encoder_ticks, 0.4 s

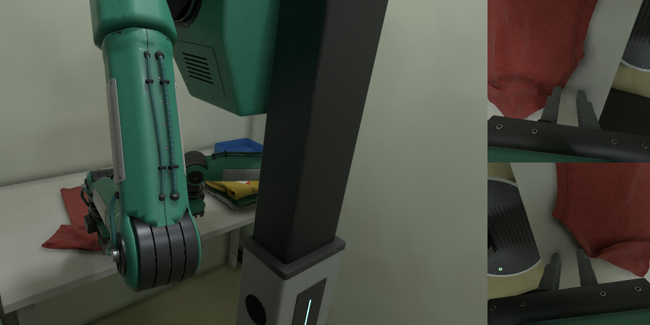R joints -3 9 -64 100 -12 -84 -25, 266 38 32, 25 0 -97, 97 0 25, 24. L joints -34 8 -4 115 2 -66 -82, 282 260 31, 26 0 -97, -97 0 -26, 24. Torso joints 869. Base. Camera -491 470 603, 70 -60 -38, -62 -78 9
2009,2154,1316,3188,1908,1092,1769,24,1665,2136,2003,3362,2076,1294,1111,24,869,0,0,2048

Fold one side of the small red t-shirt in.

2012,2144,1342,3190,1981,1049,1738,27,1689,2137,2002,3365,2090,1193,1111,27,870,0,0,2048
